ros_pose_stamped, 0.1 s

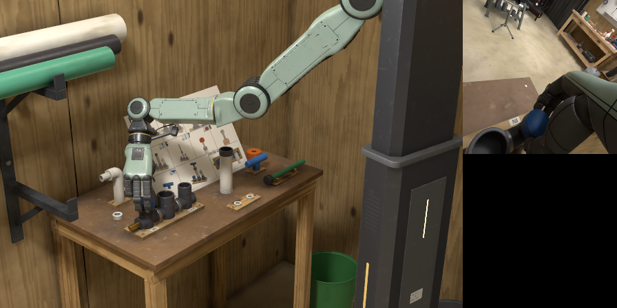R 448 450 873, 0 0 -100, -78 62 0, 48, tips 19 21 149, 30 89 150, 8 88 150, -14 48 80. Base. Camera -1163 1301 1801, 75 -53 -40, -58 -81 0
pose: {position: {x: 0.4481, y: 0.4503, z: 0.8733}, orientation: {x: -0.435, y: 0.900, z: -0.001, w: 0.002}}
gripper: {position: 0.0483}
thumb: {thumb_x: 0.0192, thumb_y: 0.0212, thumb_z: 0.1491}
index: {index_x: 0.0304, index_y: 0.0889, index_z: 0.1501}
middle: {middle_x: 0.0078, middle_y: 0.0883, middle_z: 0.1502}
ring: {ring_x: -0.0136, ring_y: 0.0480, ring_z: 0.0796}
base: {forward: 0.0000, left: 0.0000, turn_left: 0.000}

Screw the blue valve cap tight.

pose: {position: {x: 0.4480, y: 0.4505, z: 0.8736}, orientation: {x: -0.412, y: 0.911, z: 0.001, w: 0.000}}
gripper: {position: 0.0440}
thumb: {thumb_x: 0.0197, thumb_y: 0.0290, thumb_z: 0.1476}
index: {index_x: 0.0304, index_y: 0.0857, index_z: 0.1496}
middle: {middle_x: 0.0078, middle_y: 0.0851, middle_z: 0.1492}
ring: {ring_x: -0.0136, ring_y: 0.0480, ring_z: 0.0797}
